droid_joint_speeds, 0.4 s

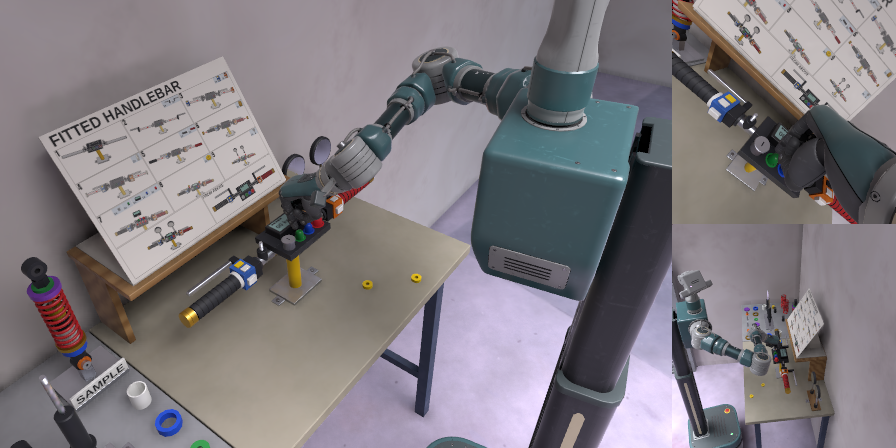R joints 76 41 -97 125 25 -83 92, 500 -47 221, 16 -1 -99, 99 -1 16, 0, tips 21 44 81, 17 48 124, 6 44 74, -10 40 66, -22 39 60. Torso joints 770. Base. Camera -6 695 924, 38 -69 -62, -89 -46 -3

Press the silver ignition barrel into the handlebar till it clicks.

[-0.08, -0.13, -0.10, -0.08, -0.22, -0.02, 0.14, 1.00, 0.000, 0.000, 0.000, 0.000, 0.000, 0.000, 0.000, 0.000, 0.000, 0.000, 0.000, 0.000, 0.000, 0.000, 0.000, 0.000, 0.000, 0.000, 0.000]
